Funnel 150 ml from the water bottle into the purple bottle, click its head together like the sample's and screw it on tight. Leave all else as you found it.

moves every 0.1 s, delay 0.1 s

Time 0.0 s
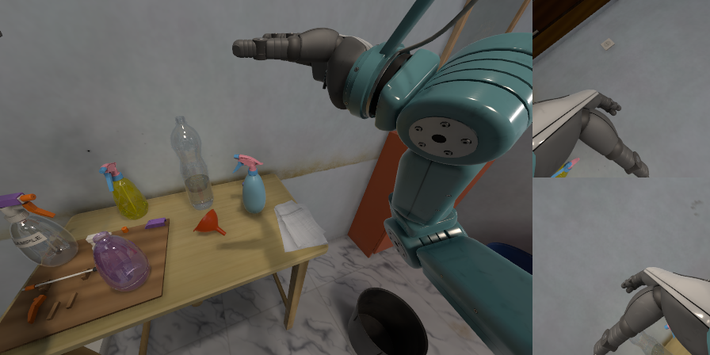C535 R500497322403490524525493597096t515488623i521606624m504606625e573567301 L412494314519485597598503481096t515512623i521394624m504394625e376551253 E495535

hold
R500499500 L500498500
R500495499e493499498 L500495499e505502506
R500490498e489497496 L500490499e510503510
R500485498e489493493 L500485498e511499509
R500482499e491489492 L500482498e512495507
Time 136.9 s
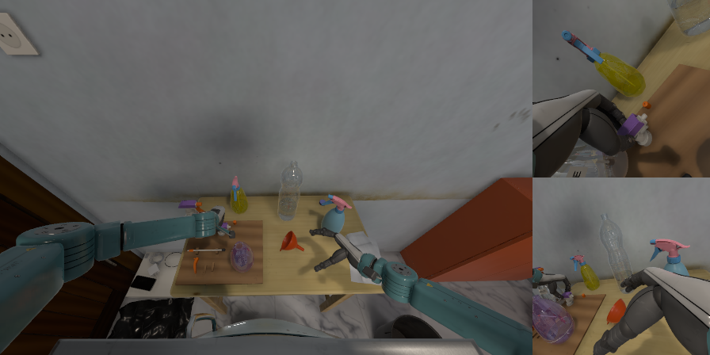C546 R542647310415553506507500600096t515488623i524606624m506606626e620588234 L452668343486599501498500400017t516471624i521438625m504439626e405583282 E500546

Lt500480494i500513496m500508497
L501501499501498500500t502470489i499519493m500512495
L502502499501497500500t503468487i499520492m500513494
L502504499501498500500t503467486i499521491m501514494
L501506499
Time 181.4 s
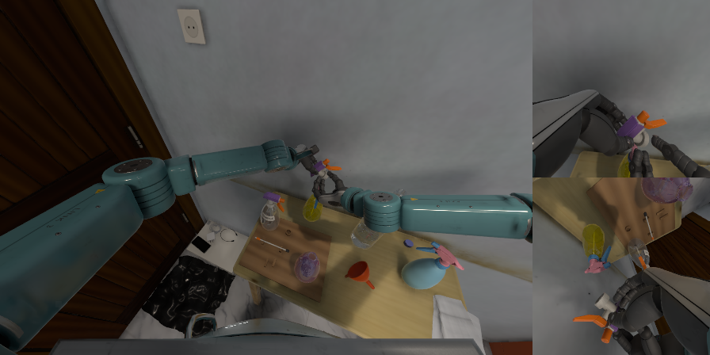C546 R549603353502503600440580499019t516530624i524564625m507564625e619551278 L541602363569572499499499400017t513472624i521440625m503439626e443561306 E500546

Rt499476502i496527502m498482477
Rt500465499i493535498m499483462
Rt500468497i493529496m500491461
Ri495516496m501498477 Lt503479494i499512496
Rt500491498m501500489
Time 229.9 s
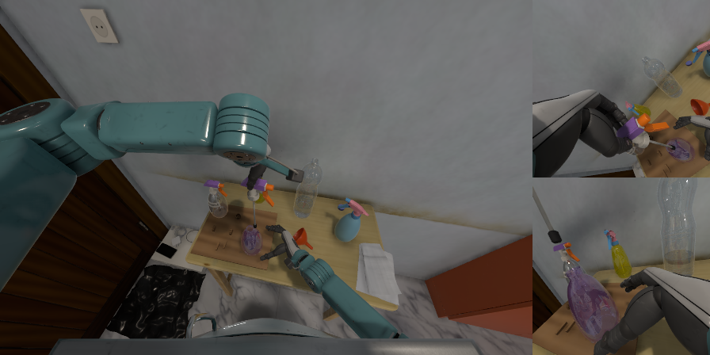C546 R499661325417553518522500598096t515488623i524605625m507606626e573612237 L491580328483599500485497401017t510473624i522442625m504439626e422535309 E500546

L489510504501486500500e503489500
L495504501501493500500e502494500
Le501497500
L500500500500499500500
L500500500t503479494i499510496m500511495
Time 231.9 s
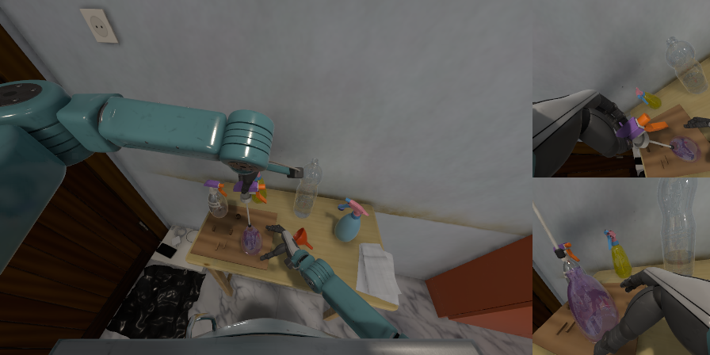C546 R499661325417553518522500598096t515488623i524605625m507606626e573613237 L486584330484599498509499400017t510473624i522442625m503440626e423530308 E500546

hold
hold
hold
hold
hold
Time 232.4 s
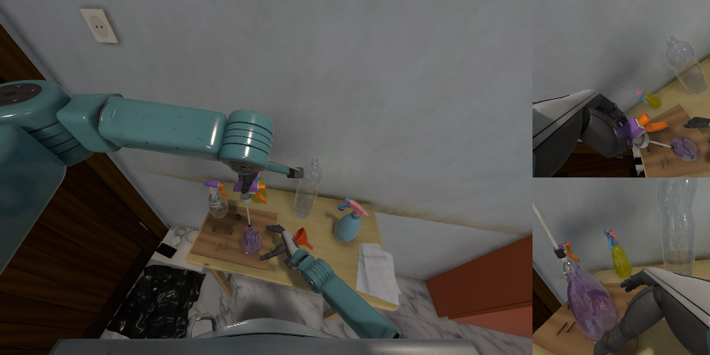C546 R499661325417553518522500598096t515488623i524605625m507606626e573613237 L486584330484599498509499400017t510473624i522442625m503440626e423530308 E500546

R494504501 L501507500502498500500e505497501
R487508502 L501514500503495501500e510493501
R483511503 L500518500503496501500t501479494m502510496e509498502
R483512503 L500520500501498500500
R483511504 L500523500
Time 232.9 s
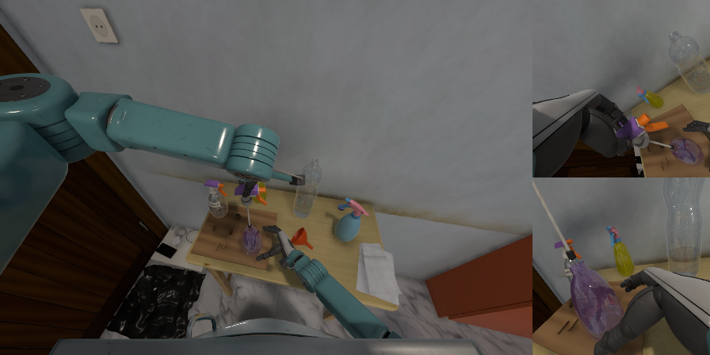C546 R495663326417553518522501598096t515488623i524605625m507606626e569613239 L486588330483599500513503401017t510473624i522442625m503439626e425529309 E500546

R483511503 L500528500
R485510503 L500530500
R487509503 L500529499
R492505502 L500519499
hold
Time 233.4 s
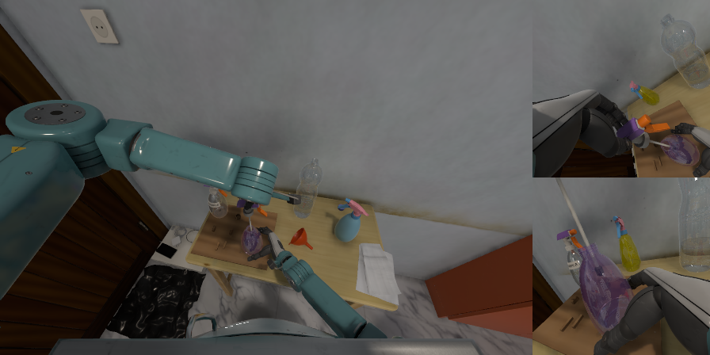C546 R487669328417553518522500598096t515488623i524605625m507606626e559614243 L486603330483599500514503401017t509473624i522442624m505439626e427538310 E500546

Lt503479494i499509497m500511495
hold
R500500500
hold
Rt500508502i500496501m500497500 L500502500t504478494i499510496
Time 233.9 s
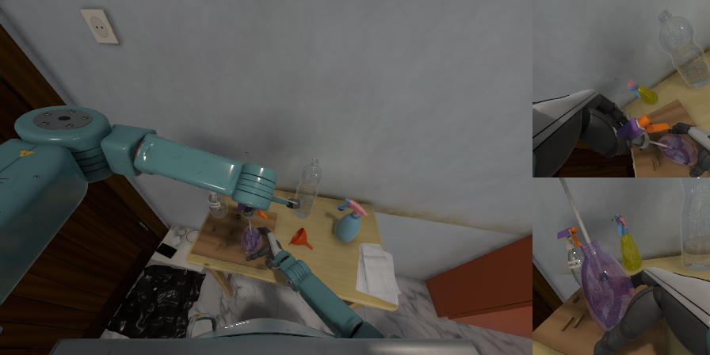C546 R486670328417553518522500598096t515488623i524605625m507606626e558614243 L486605330484599500514503401017t509473624i522442625m504439626e427539310 E500546

Rt500510502i500494501m500496500 L500509500t504477493i499511496e503503500
Ri500496500m500496500 L500517500500499500500e504506501
Rt500505500i500505499m500496500 L500520500t504476493
Rt500498500m500496500 L500520500m500512495
Rt500498500m500496500 L500520500
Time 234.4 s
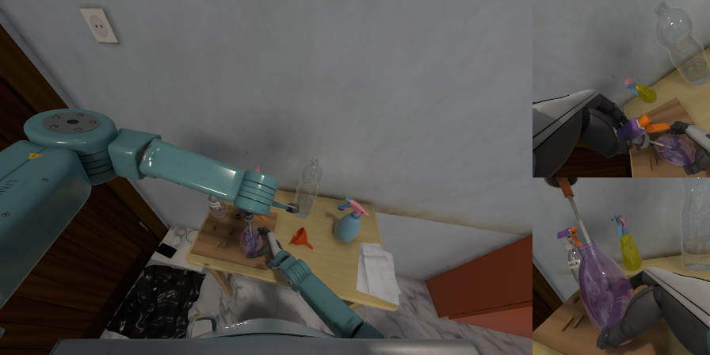C546 R486669328417553518522501598088t515497625i523598627m507601626e558614243 L486610330483599500515503401017t510473624i522442625m504439626e428541310 E500546

Rm500496500 L500521500
Rt500499500m500496500 L500520500501500500500
Rm500495500 L500518500
Rm500495500 L500511500
Rt500499500m500495500
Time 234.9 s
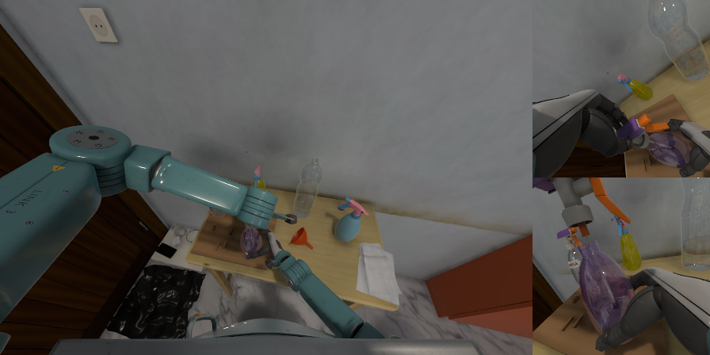C546 R486669328417553518522500598090t515494625i523602626m507595626e558614243 L486620330483599501515504401017t510473624i522442625m504439626e429548309 E500546

R500501500m500495500
R500502500t500501500m500500499
Rt500510502i500497501m500497500
Rt500519502i500493502m500493499
Rt501524502i500490502m500489499
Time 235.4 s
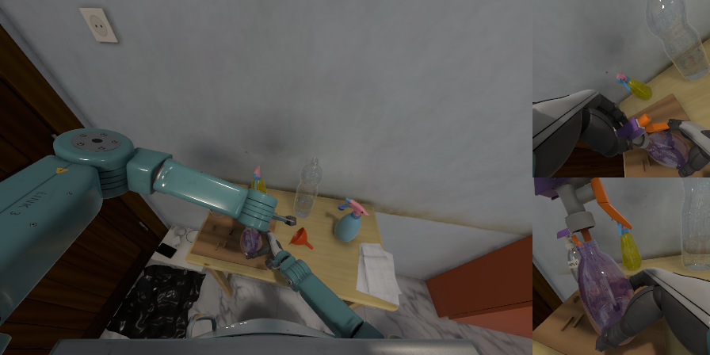C546 R486669328417553518522500598086t515495625i523601626m507591625e558614243 L486621330483599501515504401017t510473624i522442625m504439626e430548309 E500546

Rt501520501
Rt500518501i500495501m499486499
Rt500517500m499485498
hold
Ri500496500
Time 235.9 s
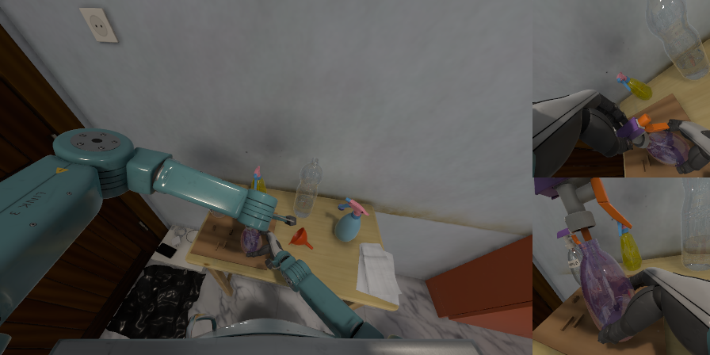C546 R486669328417553518522500598075t516502626i523594628m506590625e558614243 L486621330483599501515504401017t510473624i522442625m504439626e429548309 E500546

hold
Rt499518500 L499502500500499500500
L498505500500498499500
Rm500485498 L497507500500498499500
Rt500519500i500496501m500488499 L497507500500498499500
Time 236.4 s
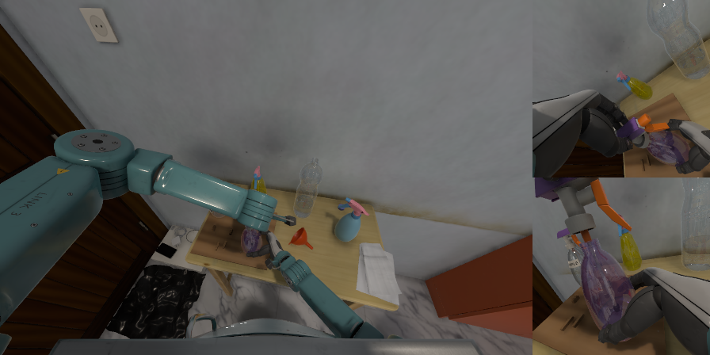C546 R486669328417553518522500598073t516503626i523592627m506590625e558614243 L486622330484599501516503401017t510473624i522442625m504439626e429549309 E500546

L498507499500498499500
L499506500
L500504500e502499500
L501503500
L501503500
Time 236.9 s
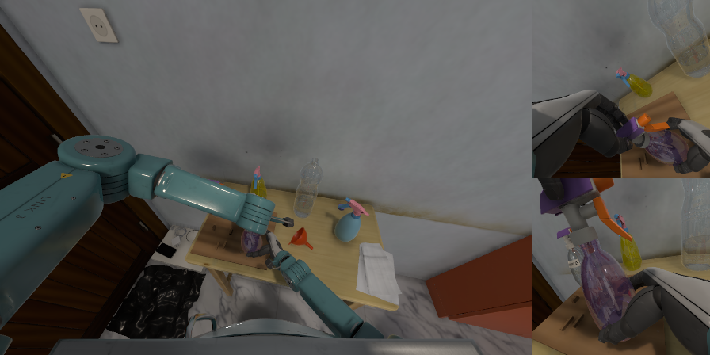C546 R486669328417553518522500598073t516503626i523592628m506590625e558614243 L485625330485599500518503402017t510473624i522442625m504439626e429551309 E500546

L499503500
hold
L499503499
L500505499
L500507500
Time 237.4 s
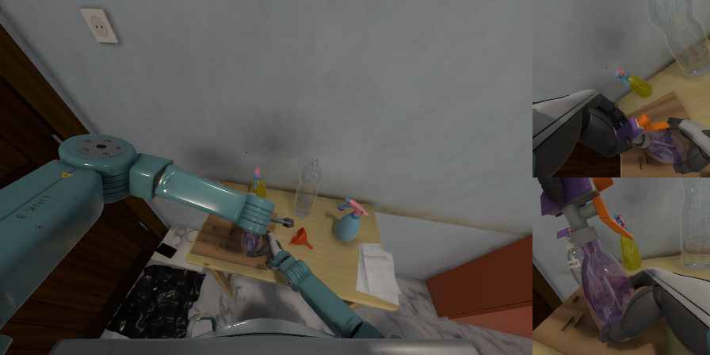C546 R486670328417553518522500598073t516504626i523592628m506590625e558614243 L485626330485599501518503402017t510473624i522442625m504439626e429551309 E500546

L501507500500506500500
L501506498500515500500
L500503498500527500500
L500503498500538501500e473484497
L499503497500544501500
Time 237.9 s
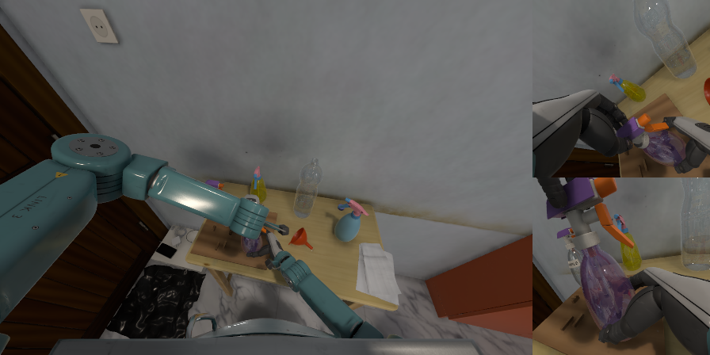C546 R486670328417553518522500598073t516504626i523592628m506590625e558614243 L486627330486599504498504400017t510473624i522442625m504440626e425550309 E500546

L499503496500546500500e469480493
L499503496500547500500e471480492
L498503496500547500500e471486490
L498503497500547500500
L497503498500547500500
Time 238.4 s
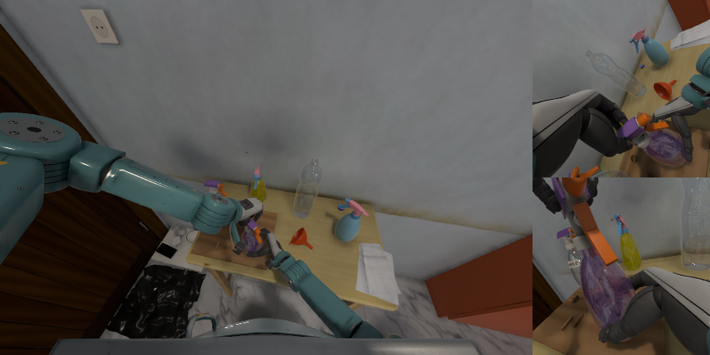C546 R486670328417553518522500598073t515504626i523592628m506590625e558614243 L486627328492599514426504433017t510473624i522442625m504440626e411540305 E500546

L497503498500547500500
L497503498500546500500
L497502499501546500500e529477507
L496502500501547501500e526493507
L495502499500547502500e516508506
